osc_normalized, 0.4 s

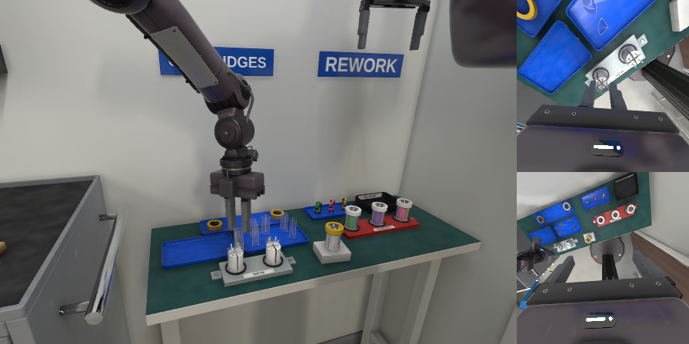R 444 30 496, 0 0 -100, 0 -100 0, 110. L 338 363 110, -13 -3 -99, -52 -85 10, 25. Base. Camera -216 367 439, 94 -8 -34, -8 -100 2

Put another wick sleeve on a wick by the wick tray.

[-0.002, 0.001, 0.001, 0.000, 0.000, 0.000, -1.00, -0.019, 0.002, -0.022, 0.026, -0.104, 0.000, 0.59, 0.000, 0.000, 0.000]
